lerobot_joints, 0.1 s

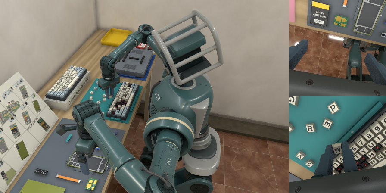R joints 111 42 -110 114 -78 79 -77, 409 -156 55, 0 -1 -100, -57 -82 0, 18. L joints 10 111 18 125 -57 99 -141, 289 344 205, 0 0 -100, 0 -100 0, 110. Torso joints 263. Base. Camera 35 795 887, 14 -76 -64, -97 -22 4
{"right_j1.pos": 110.9, "right_j2.pos": 41.7, "right_j3.pos": -109.8, "right_j4.pos": 113.6, "right_j5.pos": -78.1, "right_j6.pos": 79.2, "right_j7.pos": -77.2, "right_grip.pos": 16, "left_j1.pos": 9.7, "left_j2.pos": 111.0, "left_j3.pos": 17.8, "left_j4.pos": 124.6, "left_j5.pos": -56.8, "left_j6.pos": 99.2, "left_j7.pos": -141.0, "left_grip.pos": 100, "t1.pos": 263.1, "forward.pos": 0.0, "left.pos": 0.0, "turn_left.pos": 0.0}

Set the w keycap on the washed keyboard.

{"right_j1.pos": 110.3, "right_j2.pos": 38.5, "right_j3.pos": -107.6, "right_j4.pos": 119.0, "right_j5.pos": -78.3, "right_j6.pos": 78.2, "right_j7.pos": -90.5, "right_grip.pos": 12, "left_j1.pos": 9.6, "left_j2.pos": 111.0, "left_j3.pos": 17.8, "left_j4.pos": 124.6, "left_j5.pos": -56.7, "left_j6.pos": 99.2, "left_j7.pos": -141.1, "left_grip.pos": 100, "t1.pos": 262.7, "forward.pos": -0.1, "left.pos": -0.2, "turn_left.pos": 0.0}
